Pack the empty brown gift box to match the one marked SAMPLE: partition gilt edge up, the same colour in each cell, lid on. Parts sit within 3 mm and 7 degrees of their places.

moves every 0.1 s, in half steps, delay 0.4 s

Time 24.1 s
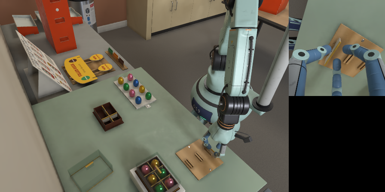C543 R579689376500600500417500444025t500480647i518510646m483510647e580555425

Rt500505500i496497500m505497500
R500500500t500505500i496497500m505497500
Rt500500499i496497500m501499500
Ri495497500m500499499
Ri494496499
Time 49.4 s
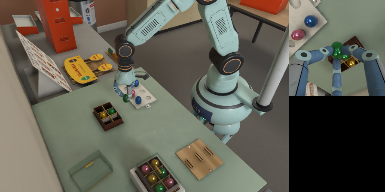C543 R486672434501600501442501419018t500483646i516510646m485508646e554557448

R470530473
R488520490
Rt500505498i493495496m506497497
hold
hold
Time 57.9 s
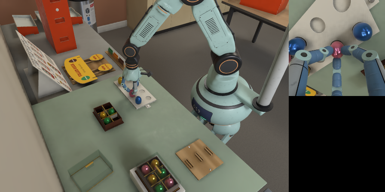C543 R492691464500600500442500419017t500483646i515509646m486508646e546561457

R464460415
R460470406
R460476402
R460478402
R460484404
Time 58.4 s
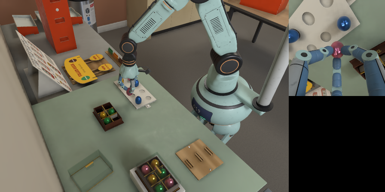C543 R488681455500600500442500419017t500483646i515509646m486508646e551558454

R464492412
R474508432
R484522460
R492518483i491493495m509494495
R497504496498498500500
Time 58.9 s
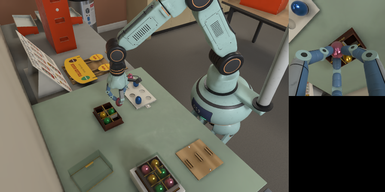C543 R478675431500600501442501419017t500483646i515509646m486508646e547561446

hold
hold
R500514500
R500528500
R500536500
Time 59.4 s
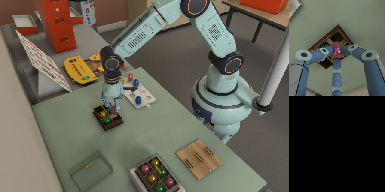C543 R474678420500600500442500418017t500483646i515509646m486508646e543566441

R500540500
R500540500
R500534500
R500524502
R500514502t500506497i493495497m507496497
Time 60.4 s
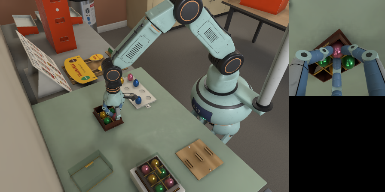C543 R474691421500600500442500418018t500483646i516509646m486508646e537571440

Rt500497500i502501500m497502500
Rm498502500
Rt500499500m498501500
hold
Ri501501500
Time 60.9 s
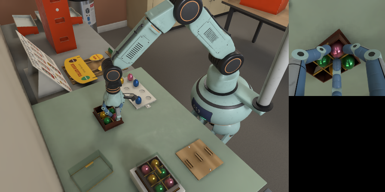C543 R474691421500600500442500418028t500478646i520511646m482510646e537571440

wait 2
R500480500
R501462504500502500500
R505450525500510500500m499501500
R510450551500518500500t500495500i504502500m495503500
R514464579500520500500
R518486598500518500500
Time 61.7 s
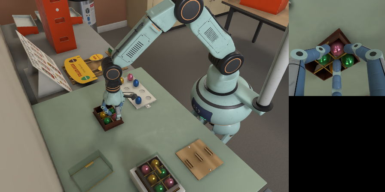C543 R474688421500600500442500418031t500476646i521512646m480511646e538570440

R519496604500518500500
R520498606502520498500
R519498604502520498500
R518498607502520500500
R518498609502520500500
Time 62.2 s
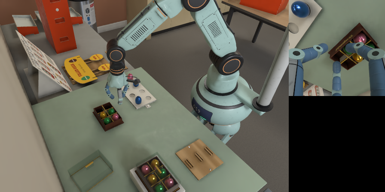C543 R478679440499600499430499429041t500472646i525514646m475514646e545563448

R520500606502520500500
R520500606502520500500
R520500606502520500500
R519506604502520500500
R518512596502518500500
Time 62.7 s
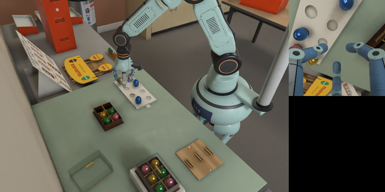C543 R482679466500600499419500441041t500472646i525514646m475514646e547559458

R512522569502516500500
R508530539500514500500
R503520516
R501508504502504500500
hold
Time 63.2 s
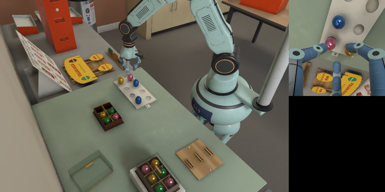C543 R487680496500600500409500459041t500472646i525514646m475514646e547560468

hold
hold
hold
R502512498
R501526496500498500500t500506500i495498500m504498500
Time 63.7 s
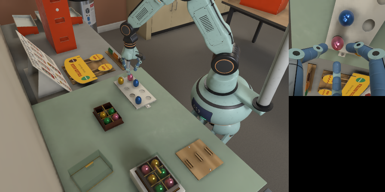C543 R488684499500600500407500464041t500472646i525514646m475514646e544562471

R499530496t500512500i490495500m509495500
R500528498t500512500i490495500m509495500
R500520500t500505500i494496500m509495500
R500512500t500504500i496497500m504498500
Rt500501500i500499500m501500500
Rt500503498i496498498m502499498
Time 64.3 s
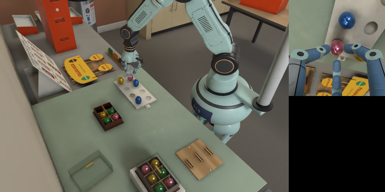C543 R488688498500600500407500463032t500477647i521512646m478512646e542563472

Rt500506497i492495496m507496497
Rt500509496i489494494m510494495
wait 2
R500500500t500507497i490494495
R500484500
R500464498
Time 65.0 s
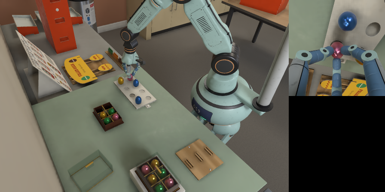C543 R488691498500600500407500463017t500485646i515509646m485508646e541565472

R492442483
R480432463
R467446439
R457466419
R453482410
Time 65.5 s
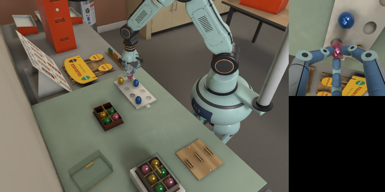C543 R487686498500600500407500463017t500485646i514509646m485508646e543563471

R453490410
R453494408
R451496408498500500500
R451496410
R453496412
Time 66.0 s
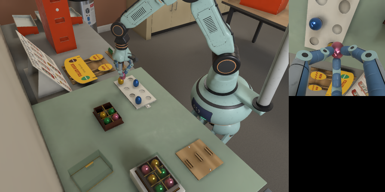C543 R478675478500600501407500463017t500485646i514509646m485508646e546560463

R453494410
R453496410
R453502412
R457510419
R470520441
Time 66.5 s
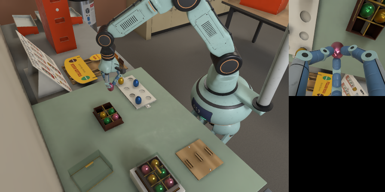C543 R465674453500600501407501463017t500485646i514509646m485508646e540565455

R483526469
R494518489
hold
Ri491493495m510496495
R500500500
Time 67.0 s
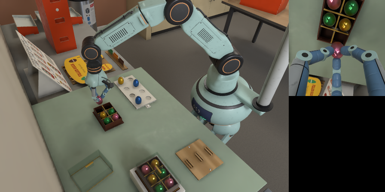C543 R455676433500600501407501463017t500485646i514509646m485508646e532574446

R500504500
R500516500
R500528500
R498536500
R498538500
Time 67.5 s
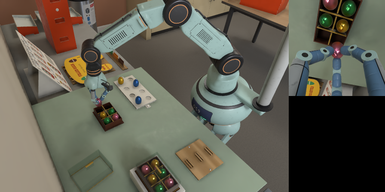C543 R454678432500600500407500463017t500485646i515508646m486508645e530576446

R500538500
R500534500
R500524500
R500514500t500506497i493496497m507497497
R500506500t500502499i497499499m502499499
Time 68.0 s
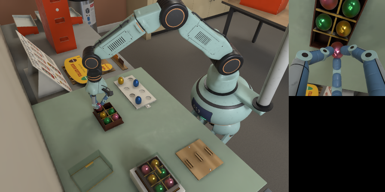C543 R454685432500600500407500463016t500485646i515508646m486508645e528579445

Rt500499500i501500500m499500500
Rt500497500i503501500m497501500
Rt500495500i504502500m496502500
Rt500493500i505503500m494504500
Rm497502500
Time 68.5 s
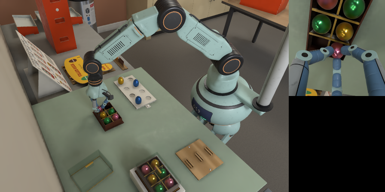C543 R454691432500600500407500463018t500484646i515509646m485509646e526581445

Ri502501500m498501500
Rm500500501
hold
hold
R500482500
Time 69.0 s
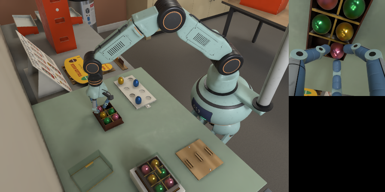C543 R454691432500600500407500463031t500476646i521512646m480512646e526581445

R503464504
R508452519
R516450540t500495500i504503500m496502500
R525462564
R531480583
R533492591m498501500
R535496593
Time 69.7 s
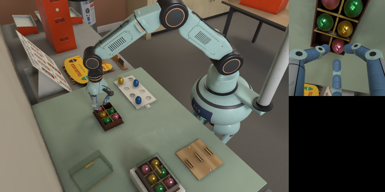C543 R454686433500600500407500463032t500476646i521512646m479512647e529578446

R537498592
R535498593
R536498595
R535500593
R535506591502502500500
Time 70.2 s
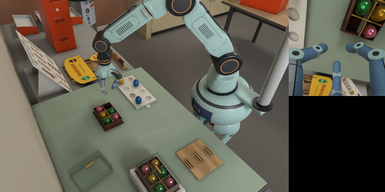C543 R463679456500600500407499463041t500471646i525514646m475514647e536569455

R531512583
R523520561
R513526532
R504520511
hold
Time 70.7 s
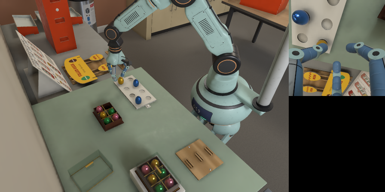C543 R472679481500600500407499463041t500471646i525514646m475514647e540565464

hold
R500500500
R500502500
R498514500
R498526500t500505500i496497500m505497500
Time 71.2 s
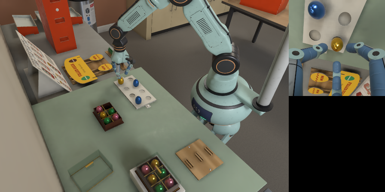C543 R475684490500600500407500464041t500471646i525514646m475514647e539566468

R498530502t500511500i490494500m511494500
R500528502t500511500m511494500
R500520500t500503500i498499500m502499499
R500512498t500504499i494497498m506497497
R500506500t500507497i490495495m510494495
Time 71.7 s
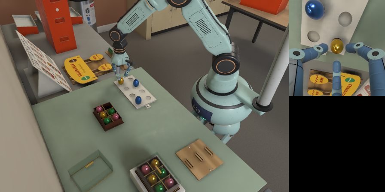C543 R475687490500600500407500464036t500474646i523513646m477513647e537567468

Ri490494496
hold
hold
Rt500507497m509495496
hold
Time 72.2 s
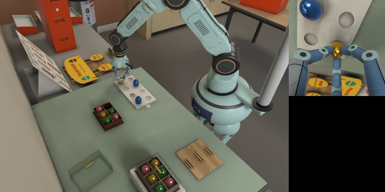C543 R475691490500600500407500464018t500483646i515509646m486508645e535569469

R500492500
R500474500
R496458482i491495495
R488450453i490495495m509495495
R481456428t500507497m510495495
R478468413
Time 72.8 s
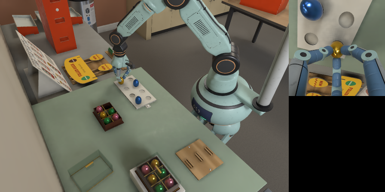C543 R475691490500600500407500464017t500483646i515508646m486508646e535569469

R476478405
R476480403
R476482405
R476482405
R477486407
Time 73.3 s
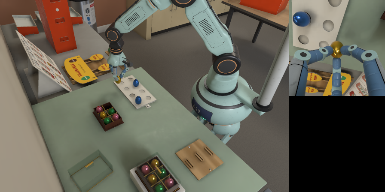C543 R472680476500600501407500464017t500483646i515508646m486507646e540565462

R477492409498498498500
R480504424
R486520452498500500500
R495522476
R498510492
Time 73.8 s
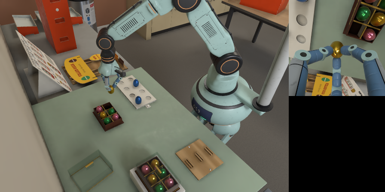C543 R466675452500600501407500464017t500483646i515508646m486508646e539566452

hold
hold
R500514502
R500528502
R500538502
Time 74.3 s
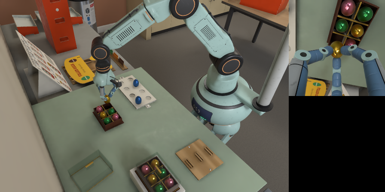C543 R463678438500600500407500463017t500483646i515508646m486508646e536570448

R500540500
R500538500
R498532500
R500524500
R500514500t500505498i493496496m507496496
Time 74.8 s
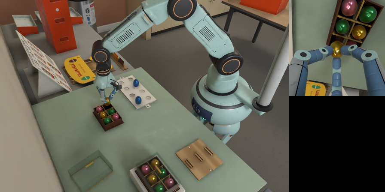C543 R463683438500600500407500463017t500483646i515508646m486508646e534572448

Rt500502499i498499499m503499499
R500502500t500499500i501501500m499501500
Rt500497500i503502500m497502500
Rt500495500i504502500m496502500
hold
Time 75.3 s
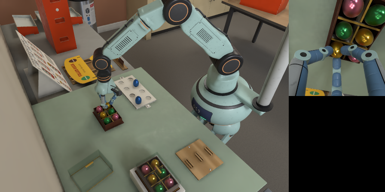C543 R463690438500600500407500463017t500483646i515508646m486508646e531575447

Rm496502500
Ri501501500
Rt500499500i501501500
Rt500499501m499501501
Rm499501501
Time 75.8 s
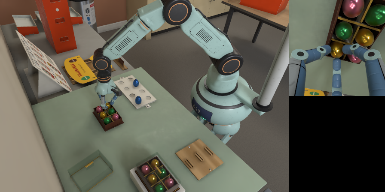C543 R463691438500600500407500463025t500479646i518510646m483510646e531575447

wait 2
R500480500
R502460500500498500500
R501456494500486502500
R499464486500472502500t500501500m501499500
R498470472500466500500t500504499i496498499m505497498
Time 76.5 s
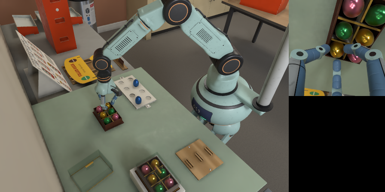C543 R463691438500600500407500463031t500476647i520512646m479512647e531575447

R497476458500464500500t500502500i498499501m502499500
R496482442500462502500t500504499i497498499m504498499
R496488429500462502500t500499500i500500501m499501501
R498494429500462502500t500499500
R496496431500462502500
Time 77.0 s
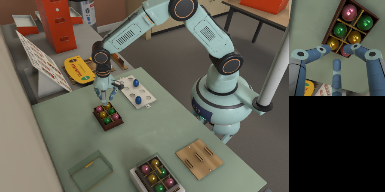C543 R463680434499600500417499445027t500479646i519511646m482510646e535571447

R497496435500464500500m499500500
R497494433500462500500
R497494433500462502500
R497496435500462502500
R497496433500462502500
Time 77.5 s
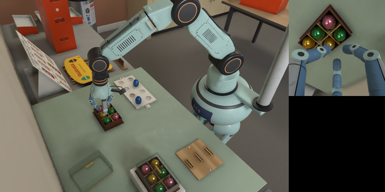C543 R462678416498600500441499419027t500479646i519511647m482511647e536572440

R497496435498462502500
R497496435498462502500
R497494435500462502500
R497496435500464502500
R497496435500464500500
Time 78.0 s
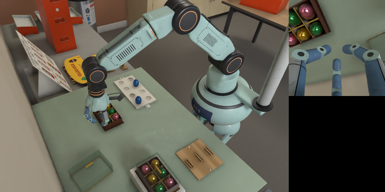C543 R461676397497600500474499403027t500479646i519511647m481511647e535577432

R497496435500462500500
R497494435498462502500
R497494433498462502500
R497496433500462502500
R496500431500464502500
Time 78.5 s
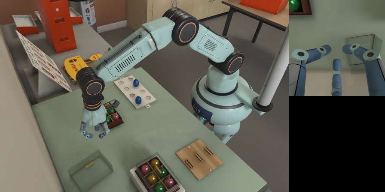C543 R461675381496600499506499400027t500479646i519511647m481511647e533583424

R496502431500464502500
R496508442500464502500
R497516454498464502500
R499520474498468502500
R499520486500474502500
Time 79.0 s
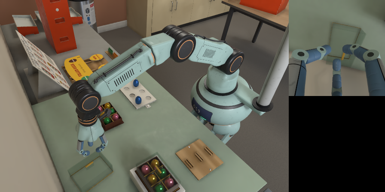C543 R460674363496600497541499409027t500479646i519511647m481511647e531594415

R499512494500484500500
hold
hold
hold
R498510500498502500500
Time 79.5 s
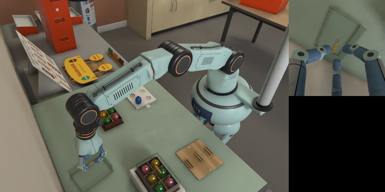C543 R459678352495600496567500426027t500479646i519511647m481511647e529605409

R496520503t500505500i495497500m504498500
R496526503
R498526500t500505500i495497499m504498500
R500520500t500505500i494497499m505498500
R500512500t500505500i495497500m504498500
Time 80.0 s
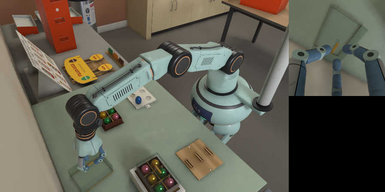C543 R459680352496600495568500427027t500479646i518511647m481511647e529606409

Rt500505500i496498500m504497500
Rt500499500i500499500m505497500
Rt500499500i501500500m505497500
Rm505497499
Rm506496499
